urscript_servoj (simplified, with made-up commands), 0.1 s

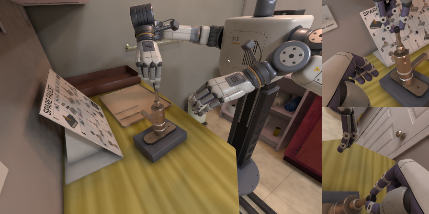R joints 99 27 -83 87 103 -64 -10, 576 3 1112, 3 1 -100, 35 94 2, 2, tips 15 35 124, 16 59 125, 6 45 63, -10 43 56, -22 42 51. L joints 51 60 -41 136 56 -64 61, 476 129 1062, 16 -43 -89, -94 21 -27, 60, tips 15 -9 124, 21 -84 126, 4 -84 126, -12 -85 121, -28 -87 109. Torso joints 685. Base. Camera 781 407 1314, -40 -74 -54, -86 51 -6
right: servoj([1.7288, 0.4787, -1.4424, 1.5099, 1.7907, -1.1187, -0.1736])
right: rq_move(249)
right: set_thumb([0.015, 0.035, 0.124])
right: set_index([0.016, 0.059, 0.125])
right: set_middle([0.006, 0.045, 0.063])
right: set_ring([-0.010, 0.043, 0.056])
right: set_little([-0.022, 0.042, 0.051])
left: servoj([0.8841, 1.0526, -0.7206, 2.3800, 0.9734, -1.1158, 1.0609])
left: rq_move(95)
left: set_thumb([0.015, -0.009, 0.124])
left: set_index([0.021, -0.084, 0.126])
left: set_middle([0.004, -0.084, 0.126])
left: set_ring([-0.012, -0.085, 0.121])
left: set_little([-0.028, -0.087, 0.109])
set_torso([0.685])
set_base([0.000, 0.000, 0.0000])

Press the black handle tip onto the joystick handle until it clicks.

right: servoj([1.7206, 0.4791, -1.4454, 1.5125, 1.7849, -1.1125, -0.1738])
right: rq_move(255)
right: set_thumb([0.021, 0.074, 0.103])
right: set_index([0.024, 0.022, 0.104])
right: set_middle([0.006, 0.045, 0.064])
right: set_ring([-0.010, 0.043, 0.057])
right: set_little([-0.022, 0.042, 0.052])
left: servoj([0.8837, 1.0528, -0.7206, 2.3779, 0.9746, -1.1144, 1.0592])
left: set_thumb([0.015, -0.010, 0.124])
left: set_index([0.021, -0.085, 0.126])
left: set_middle([0.004, -0.085, 0.126])
left: set_little([-0.028, -0.086, 0.110])
